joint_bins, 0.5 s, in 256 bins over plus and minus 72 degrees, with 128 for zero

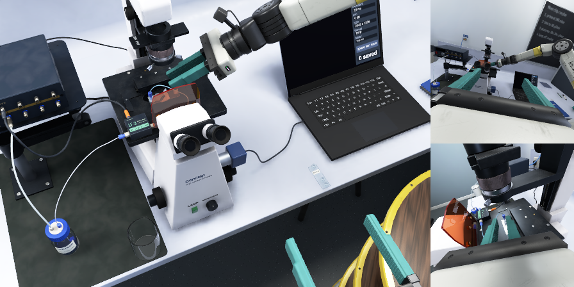R joints 22 41 19 89 79 23 60, 840 -133 1040, 73 50 -47, 57 -82 0, 22. L joints 47 -2 -5 135 71 91 41, 427 216 1212, 60 -79 -9, -79 -61 4, 110. Camera 492 512 1791, 21 -55 -81, -93 -36 0

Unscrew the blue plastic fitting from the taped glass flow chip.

122 134 125 119 122 128 136 51 128 128 128 128 128 128 128 255
